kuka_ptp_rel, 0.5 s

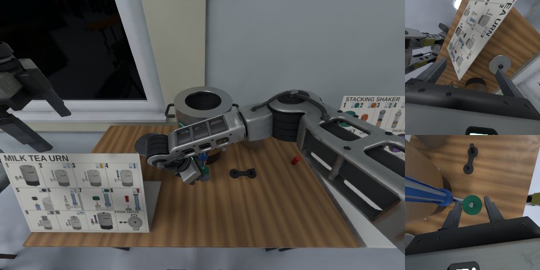R joints 83 -6 -107 91 -107 104 163, 367 2 163, 23 -48 -85, -90 -44 0, 51. L joints 142 74 -122 117 -70 101 -29, 344 332 390, 0 0 -100, 94 35 0, 110. Torso joints 472. Base. Head 0 45. Camera 121 1 588, 71 1 -71, 1 -100 0

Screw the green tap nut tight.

R: PTP_REL {A1 9.65, A2 10.14, A3 -10.64, A4 25.92, A5 -21.01, A6 -21.04, A7 -33.01}
L: PTP_REL {A1 0.14, A2 -0.18, A3 0.12, A4 -0.21, A5 0.23, A6 0.20, A7 -0.02}
SET_torso({t1 -1.9})
